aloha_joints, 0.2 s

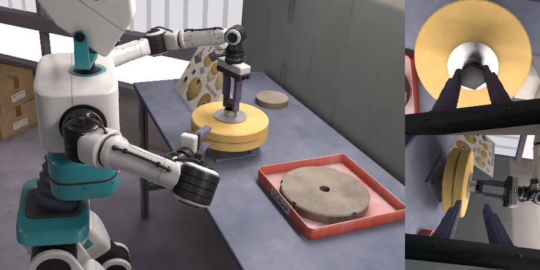R joints 89 46 -125 134 -47 -42 32, 423 31 179, 56 82 -9, 5 7 100, 46. L joints 96 34 -82 70 91 -102 58, 566 243 185, 0 -1 -100, -38 92 -1, 44. Torso joints 322. Base. Camera 69 -1300 913, 22 86 -47, 97 -23 4
[1.678, 0.599, -1.427, 1.214, 1.588, -1.784, 1.015, 0.34, 1.561, 0.799, -2.173, 2.338, -0.827, -0.725, 0.551, 0.36, 0.322, 0.000, 0.000, 0.000]

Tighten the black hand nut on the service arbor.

[1.680, 0.591, -1.438, 1.208, 1.585, -1.785, 0.579, 0.27, 1.553, 0.799, -2.174, 2.334, -0.836, -0.726, 0.554, 0.36, 0.324, 0.000, 0.000, 0.000]
